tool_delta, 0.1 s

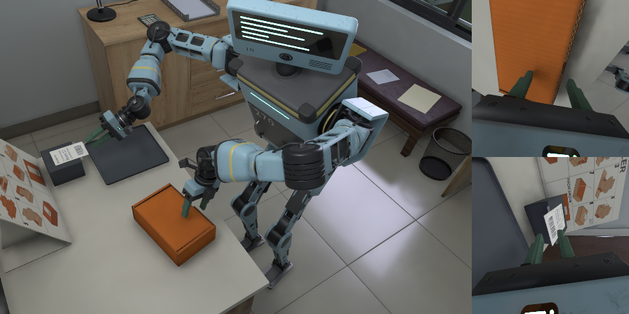R -444 988 1015, -76 42 -50, -35 -91 -23, 28. L -58 997 742, -24 95 -20, 69 31 65, 67. Base. Camera 1081, 5 71 70, 100 -8 0

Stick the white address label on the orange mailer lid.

R499500516 L491467479491511499467 B500500500
